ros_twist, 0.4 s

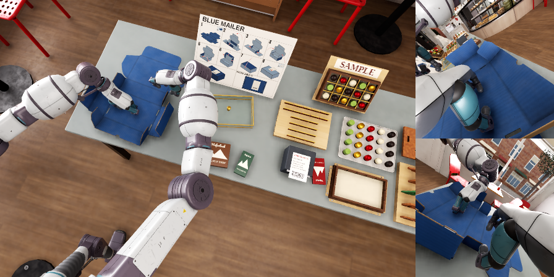R 855 -93 888, 1 17 -99, 8 98 17, 25, tips 25 26 133, 25 90 135, 9 54 93. L 737 70 802, 0 -2 -100, 10 100 -2, 26, tips 24 -26 133, 25 -90 135, 9 -55 93. Base. Camera 377 -411 1936, 29 6 -96, 29 -96 2

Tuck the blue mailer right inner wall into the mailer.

right_twist: {linear: {x: -0.056, y: 0.026, z: 0.123}, angular: {x: 0.00, y: 0.00, z: -0.09}}
right_gripper: {position: 0.025}
right_thumb: {thumb_x: 0.000, thumb_y: 0.000, thumb_z: 0.000}
right_index: {index_x: 0.000, index_y: 0.000, index_z: 0.000}
right_middle: {middle_x: 0.000, middle_y: 0.000, middle_z: 0.000}
left_twist: {linear: {x: -0.001, y: 0.000, z: -0.004}, angular: {x: 0.00, y: 0.00, z: 0.00}}
left_gripper: {position: 0.033}
left_thumb: {thumb_x: 0.000, thumb_y: 0.000, thumb_z: 0.000}
left_index: {index_x: 0.000, index_y: 0.000, index_z: 0.000}
left_middle: {middle_x: 0.000, middle_y: 0.000, middle_z: 0.000}
cmd_vel: {linear: {x: 0.000, y: 0.000}, angular: {z: 0.000}}
